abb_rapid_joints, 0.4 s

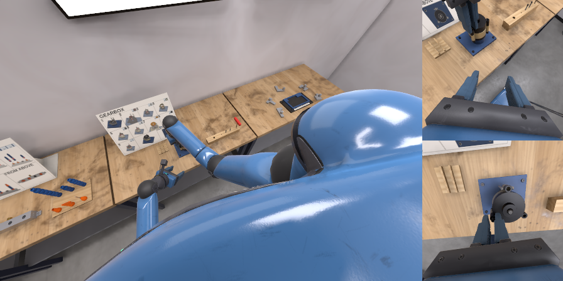R joints -19 25 74 0 -99 -166, 557 -54 110, 0 0 -100, 8 -100 0, 14. L joints -20 -18 120 22 -68 145, 394 20 136, 39 -52 -76, -80 -60 0, 60. Torso joints 831. Base. Camera 90 -31 881, 45 -24 -86, -47 -88 0
T_ROB_R: MoveAbsJ [-18.8,24.6,74.4,-0.2,-99.1,-165.9], vmax, fine, tool0;
T_ROB_R: g_MoveTo 13.9;
T_ROB_L: MoveAbsJ [-19.6,-18.1,119.7,22.5,-68.0,144.6], vmax, fine, tool0;
T_ROB_L: g_MoveTo 59.7;
Set_torso [830.9];
Set_base [0.0,0.0,0.0];

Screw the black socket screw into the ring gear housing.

T_ROB_R: MoveAbsJ [-18.8,24.6,74.5,-0.2,-99.2,-166.5], vmax, fine, tool0;
T_ROB_R: g_MoveTo 0.0;
T_ROB_L: MoveAbsJ [-19.6,-18.1,119.8,22.5,-68.0,144.6], vmax, fine, tool0;
Set_base [0.1,0.0,0.0];
